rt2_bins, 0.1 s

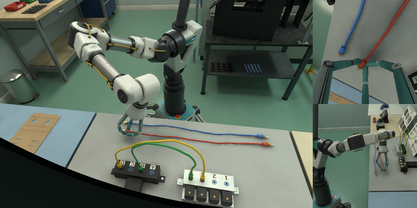R 299 -575 33, -30 -27 -91, 66 -75 0, 9, tips 0 -16 199, 5 7 197, -7 6 198. Base. Camera 814 -771 712, -58 42 -70, 65 76 -8

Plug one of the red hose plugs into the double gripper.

0 129 128 129 129 127 126 255 128 131 126 126 125 126 130 126 126 128 128 128
